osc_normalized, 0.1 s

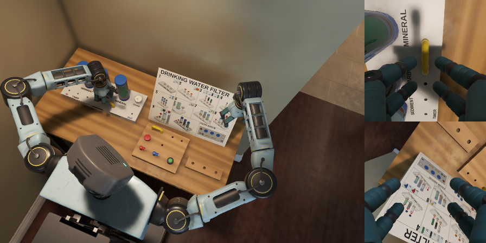R 522 -312 310, 0 0 -100, -64 77 0, 60, tips 19 -38 131, 19 38 131, -19 38 131, -19 -38 131. L 487 287 117, 0 0 -100, -100 0 0, 21, tips 19 19 131, 19 -18 131, -19 -18 131, -19 18 131. Base. Camera -33 -218 1322, 41 9 -91, 36 -93 8

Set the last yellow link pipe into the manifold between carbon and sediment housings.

[0.000, 0.000, 0.000, 0.000, 0.000, 0.000, -0.07, 0.000, 0.000, 0.000, 0.000, 0.000, 0.000, 0.000, 0.000, 0.000, 0.000, 0.000, 0.000, -0.001, -0.007, 0.149, 0.000, 0.000, 0.000, 0.58, 0.000, 0.000, 0.000, 0.000, 0.000, 0.000, 0.000, 0.000, 0.000, 0.000, 0.000, 0.000, 0.000, 0.000, 0.000]
